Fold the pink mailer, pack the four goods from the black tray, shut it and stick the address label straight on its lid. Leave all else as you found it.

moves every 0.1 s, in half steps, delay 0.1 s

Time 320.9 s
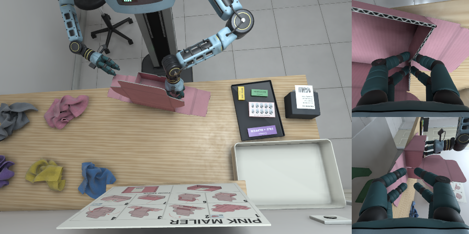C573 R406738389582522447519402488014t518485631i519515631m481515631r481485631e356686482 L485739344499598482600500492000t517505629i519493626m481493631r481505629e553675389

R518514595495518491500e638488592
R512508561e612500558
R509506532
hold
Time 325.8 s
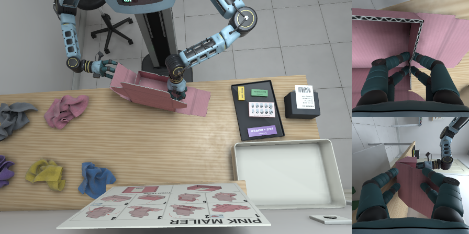C573 R416729374598517487517402497046t518469631i519531631m481531631r481469631e351702453 L487739344496598480598500480000t518505629i519493626m481493631r481505629e556674391

R531480428500524500500m500502500e511516472
R521488453500518500500
hold
hold
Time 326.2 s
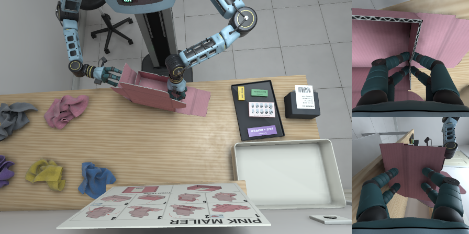C573 R420726362596517477517401495046t518469631i519531631m481532631r481469631e352704449 L487739344496598479598500480000t518505629i519493626m481493631r481505629e555674391

hold
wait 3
R504500500
hold
Rm500500501
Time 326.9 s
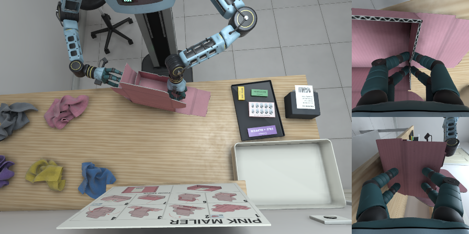C573 R421726362595517476516401495046t518469631i519531631m481532631r481469631e352704449 L487739344496598479598500480000t518505629i519493626m481493631r481505629e555674391

hold
hold
R526494495501500509500
R549490490503500519500
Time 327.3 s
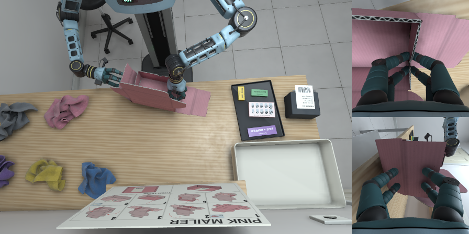C573 R421726362595517476516401495046t518469631i519531631m481532632r481469631e352704449 L487739344496598479598500480000t518505629i519493626m481493631r481505629e555674391

R566492486508500538500 L503516503
R564498487515500554500m500500499
R552504489517500565500
R538508492517500571500
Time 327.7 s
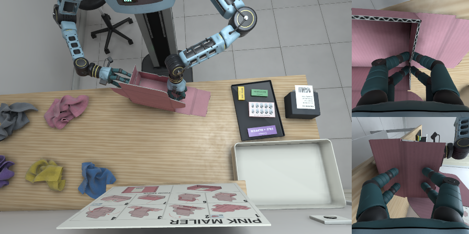C573 R430726360590538478537408490046t518469631i519531631m481531631r481469631e346700438 L487739344496598479598499480000t518505629i519493626m481493631r481505629e555674391

R529512492516500573500e498488398
R525516493518502574500e525506396
R523518492518502574500e549518390
R521520491518502574500e565518386
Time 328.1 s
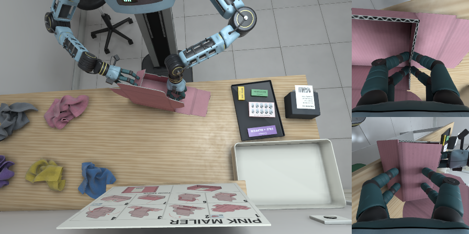C573 R434729359568572483570430482046t518469631i519531631m481531631r481469631e348700422 L487739344497598479598499480000t518505629i519493626m481493631r481505629e555675391

R520518493518502574500
R517516494520500575500
R517516496520500575500
R516516498520500575500e602484390
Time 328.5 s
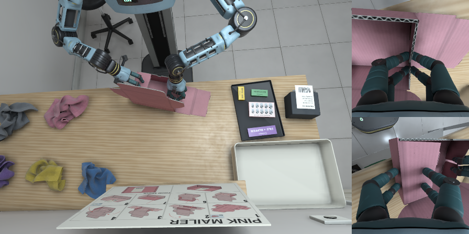C573 R436732358533594491591465476046t518469631i519531631m481531631r481469631e361701404 L487739344496598479598499480000t518505629i519493626m481493631r481505629e555675391

R516518498520500575500e599466393
R513518499518500574500e595452398
R511518500516498567500e586448414
R506514500512498555500m500500501e572454434
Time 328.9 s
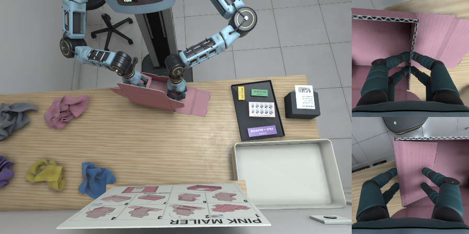C573 R438735358493600502596507474046t518469631i519531631m481531631r481469631e376695387 L487739344496598479598500480000t518505629i519493626m481493631r481505629e555675391

R504510500509500536500i500501501e548468461
hold
R500502500
hold
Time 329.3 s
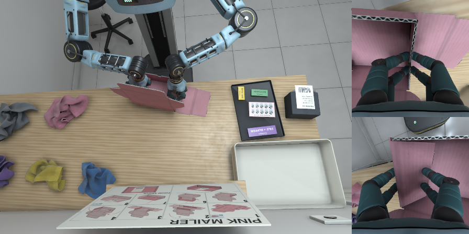C573 R438737358474596507593527476046t518468631i519531631m481531631r481468631e382691382 L487739344496598479598500480000t518505629i519493626m481493631r481505629e555674391

hold
R497506501500500496500i500495500m500494500r500500501
R497510501497500490500e478496502
R495514502496500488500i500494499e469494503
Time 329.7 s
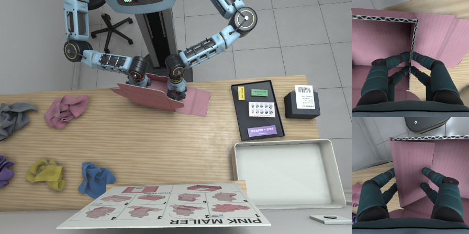C573 R438737358475597506593526475044t518468631i519529632m481529632r481468631e381691383 L487739344496598479598500480000t518505629i519493626m481493631r481505629e555674391

R493514501497500486500i500494499m500494499e464490503
R493514501497500486500t500506500i500490498m500490498r500510498e464492505
R493514501498500484500t500506499e463490507
R493514501496500483500t500506499i500491498m500491498r500510498e463490507
